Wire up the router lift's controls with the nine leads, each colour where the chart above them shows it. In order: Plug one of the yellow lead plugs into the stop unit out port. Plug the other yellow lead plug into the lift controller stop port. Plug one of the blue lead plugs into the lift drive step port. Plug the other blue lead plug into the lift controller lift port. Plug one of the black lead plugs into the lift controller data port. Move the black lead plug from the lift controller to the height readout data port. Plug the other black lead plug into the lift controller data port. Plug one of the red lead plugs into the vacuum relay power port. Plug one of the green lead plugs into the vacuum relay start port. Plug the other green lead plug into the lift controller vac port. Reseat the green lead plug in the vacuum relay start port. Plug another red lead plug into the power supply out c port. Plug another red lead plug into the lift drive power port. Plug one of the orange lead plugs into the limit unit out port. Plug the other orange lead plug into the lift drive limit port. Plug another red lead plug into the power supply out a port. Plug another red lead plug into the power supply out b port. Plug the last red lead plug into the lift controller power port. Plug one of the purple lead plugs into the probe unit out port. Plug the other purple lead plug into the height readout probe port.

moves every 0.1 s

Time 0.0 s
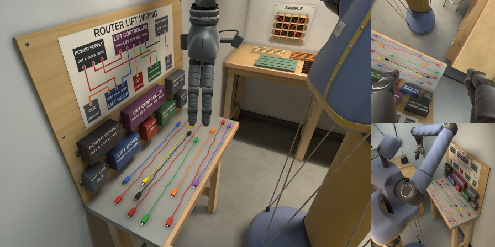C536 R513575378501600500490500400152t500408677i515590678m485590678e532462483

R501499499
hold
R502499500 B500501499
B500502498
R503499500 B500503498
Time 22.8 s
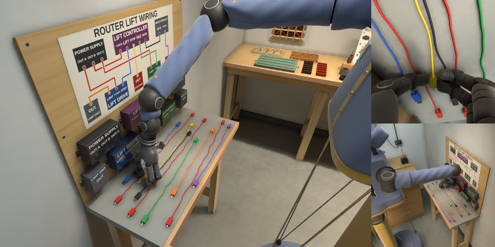C536 R459693415484598485565499424016t500481659i515520659m485519660e533549497

Rt500503500i500496501m500495500
Rt500498500i500496501m500499500
Ri500496501
Ri500496501m500501499
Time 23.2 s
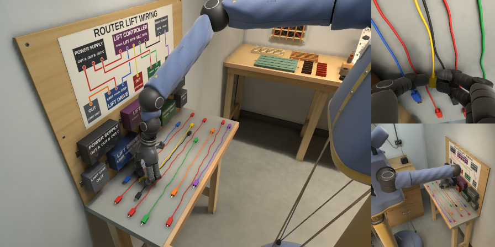C536 R459693415484598485565499424015t500479659i515517659m485517661e533549497

Ri500496501
Ri500496501
Ri500496501
Ri500496501
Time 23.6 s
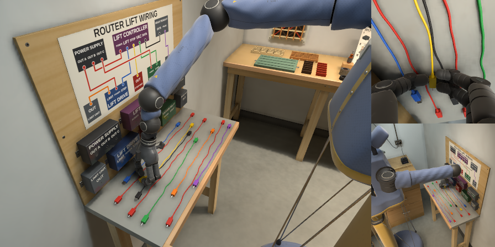C536 R459693415484598485565499424014t500479659i515513660m485518660e533549497

Ri500496501
Ri500496501
Ri500495501
R500501500
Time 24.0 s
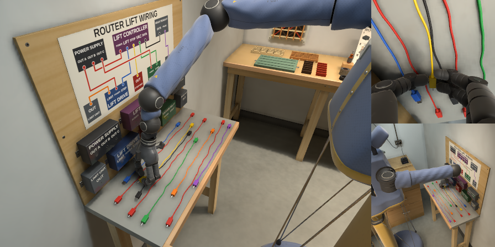C536 R459693415484598485565499424012t500479659i515510660m485518660e533549497

Ri500495500
Rt500506497i500497498m500496498
Rt500517491i500490493m500488494
Rt500525485i500483489m500481490
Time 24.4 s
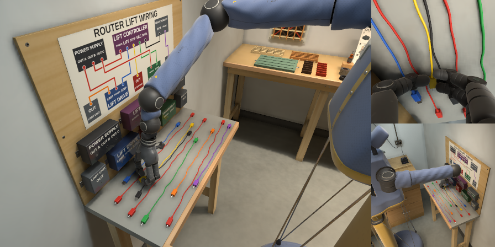C536 R459693415484598485565500424007t500482657i515508659m485516659e533549497

Rt500525484i500481488m500479488
Ri500480488
R501500499t500525483i500479487m500480489
hold
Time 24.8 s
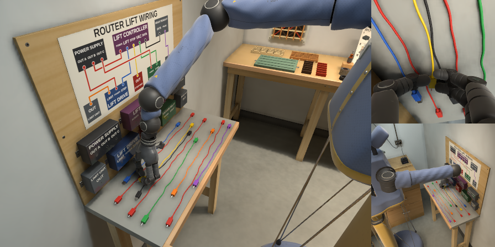C536 R459693415484598485565500424006t500483658i515509659m485515659e533549497

R501500499t500525482
R501499499
hold
Rt500526482i500478486m500479488
R501499499t500524484i500479488m500481489
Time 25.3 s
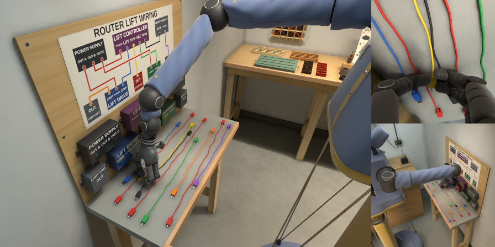C536 R459693415484598486565500424006t500483659i515509660m485515659e533549497

Rt500526482i500477486m500478488
R500499499t500526481m500478487
hold
Rt500527480m500478487
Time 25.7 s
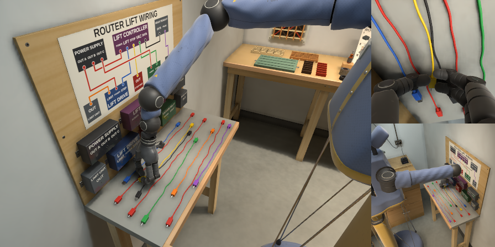C536 R459693415484598486565500424006t500483659i515509661m485514660e533549497

hold
hold
hold
hold
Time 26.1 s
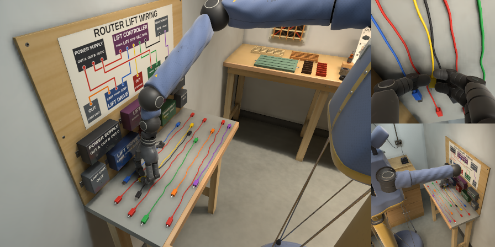C536 R459692415484598485565500424006t500483659i515509661m485514660e533549497

hold
hold
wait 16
R501496499e499497499
R501491500500501500500
